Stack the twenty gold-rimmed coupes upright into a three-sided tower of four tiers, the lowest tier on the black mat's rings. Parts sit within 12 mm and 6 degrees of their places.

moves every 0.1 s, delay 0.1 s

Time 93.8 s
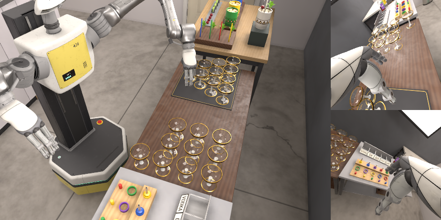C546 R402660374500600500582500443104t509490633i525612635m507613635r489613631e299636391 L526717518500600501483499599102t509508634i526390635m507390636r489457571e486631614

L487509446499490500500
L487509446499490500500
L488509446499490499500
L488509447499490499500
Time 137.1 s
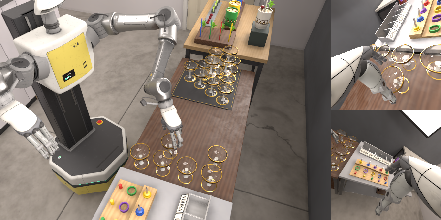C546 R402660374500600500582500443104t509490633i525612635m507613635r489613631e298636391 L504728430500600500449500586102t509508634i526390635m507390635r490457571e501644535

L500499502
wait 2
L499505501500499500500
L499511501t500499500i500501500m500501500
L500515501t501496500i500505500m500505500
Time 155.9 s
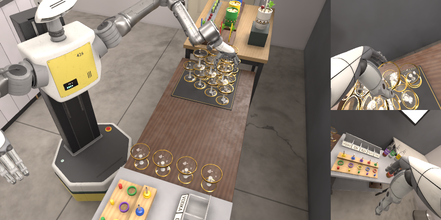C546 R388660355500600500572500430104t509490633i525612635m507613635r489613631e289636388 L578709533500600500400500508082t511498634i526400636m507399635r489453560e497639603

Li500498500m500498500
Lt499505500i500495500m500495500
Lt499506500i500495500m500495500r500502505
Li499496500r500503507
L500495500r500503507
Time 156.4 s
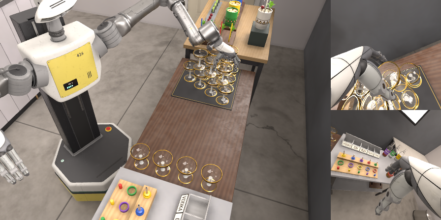C546 R388660355500600500572500430104t509490633i525612635m507613635r489613631e289636388 L578710533500600500400500508092t510503634i526395635m507394635r489455563e497639603

L500489500499501500500r500501506
L499479500t500503500i500497500m500497500r500500504
L498470498m500496500
L494470489500502500500i500497500
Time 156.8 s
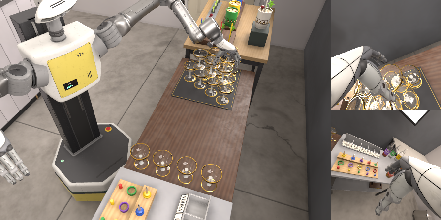C546 R388660355500600500572500430104t509490633i525612635m507613635r489613631e289636388 L578704533500600499400500509098t509506634i526392635m507392635r489457570e496639604

L488481475500504500500t500501500r500500501
L483493463500506500500
L480503455501507500500
L478509453500508500500e515491476
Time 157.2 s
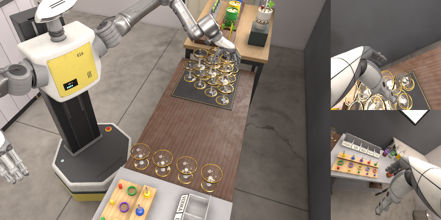C546 R388660355500600500572500430104t509490633i525612635m507613635r489613631e289636388 L573698521500600500401500515102t509508634i526390635m507390635r489457571e498638601

L477511451500509500500e516490473
L477510452500510500500e516492472
L477511452499510500500e516494470
L478511452499511500500
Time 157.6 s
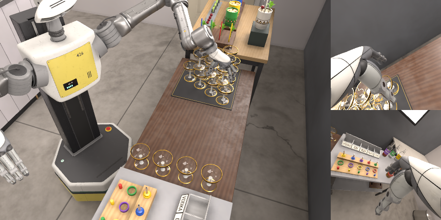C546 R388660355500600500572500430104t509490633i525612635m507613635r489613631e289636388 L564702500500600501404500529102t509508634i526390635m507390635r489457571e504634590

L478511452499511500500
L478511453499511500500
L478511453499511500500
L478511453500511500500e513497460
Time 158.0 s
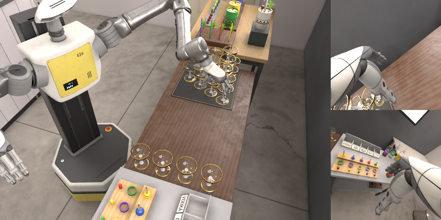C546 R388660355500600500572500430104t509490633i525612635m507613635r489613631e289636388 L555707479501600500410500544102t509508634i526390635m507390635r489457571e511633577

L478510452500511500500e512497458
L478510452499511500500e511501458
L477511452499512501500e509503458
L478511453499511500500e507503456
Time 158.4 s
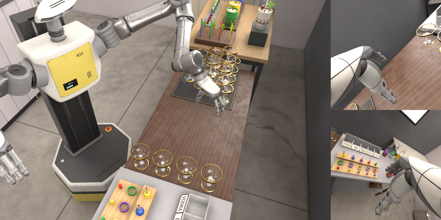C546 R388660355500600500572500430104t509490633i525612635m507613635r489613631e288636388 L547712458500600500418500558102t509508634i526390635m507390635r489457571e516632560

L478510453499511500500e506505457
L479510453499511500500e505508457
L478511453499511500500e503510456
L478511453499510500500e500509455
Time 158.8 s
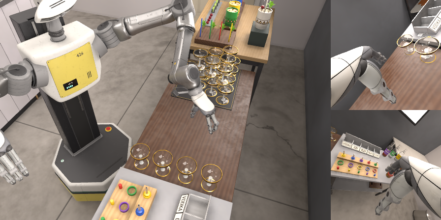C546 R388660355500600500572500430104t509490633i525612635m507613635r489613631e288636388 L538717438500600500429500570102t509508634i526390635m507390635r489457571e519633542

L478510452499510500500
L478510452499510500500
L478510453499509500500
L479511454499508500500e491511455
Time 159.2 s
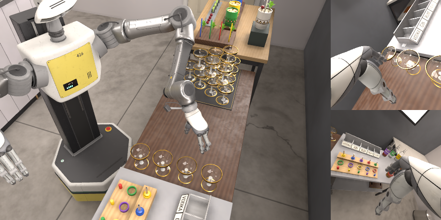C546 R388660354500600500572500430104t509490633i525612635m507613635r489613631e288636388 L528722417500600500440500580102t509508634i526390635m507390635r489457571e518637523

L481510457499507499500
L485509465499506499500
L491508479
L496505490499502500500
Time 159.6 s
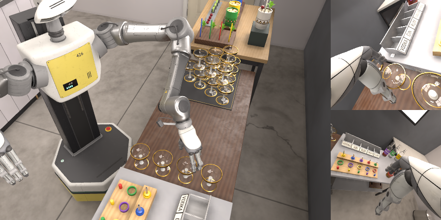C546 R388660354500600500572500430104t509490633i525612635m507613635r489613631e288636388 L521727400500600500448500585102t509508634i526390635m507390635r489457571e514642506

hold
hold
hold
hold
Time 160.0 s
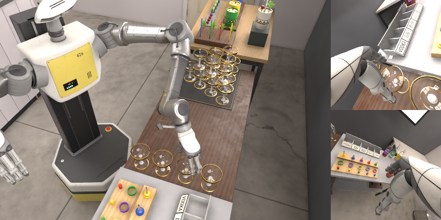C546 R388660354500600500572500430104t509490633i525612635m507613635r489613631e288636388 L520728398500600500449500586102t509508634i526390635m507390635r489457571e513643504

L500499501
hold
L500499502
hold
L501499502
hold
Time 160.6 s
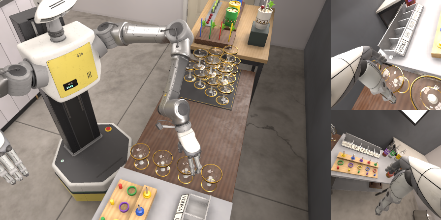C546 R388660354500600500572500430104t509490633i525612635m507613635r489613631e288636388 L520728398500600500449500586102t509508634i526390635m507390635r489457571e514643504

hold
L499506502500499500500
L499512502t500498500i500502500m500502500
L499515501t501495500i500505500m500505500
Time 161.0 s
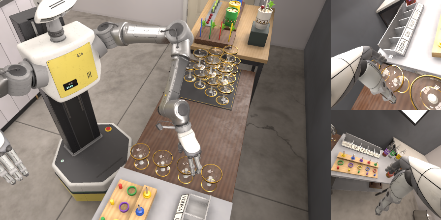C546 R388660354501600500572500430104t509490633i525612635m507613635r489613631e288636388 L520730398500600500448500586102t509508634i526390635m507390635r489457571e514644504

L500514501t501492500i500508500m500508500
L500511502t502490500i500509500m500510500
L500506501t502490500i500510500m500511500
L500502501t500498500i500501500m500501500
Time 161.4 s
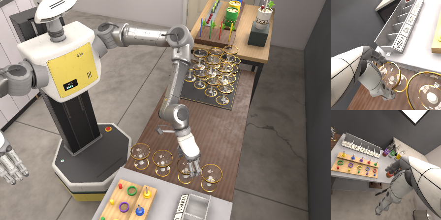C546 R388660354500600500572500430104t509490633i525612635m507613635r489613631e288636388 L521735398500600500448500586082t511498634i526400636m507399635r489457571e514649503

Lt500494501i500501500m500501500r500500498
Lt500488501i500502501m500503500r500500497
Lt500487501i499505501m500506500r500500497
L500499502t500487500i499507500m500507499r500500497e498497497
L500493502t500488500m500508500r500500497
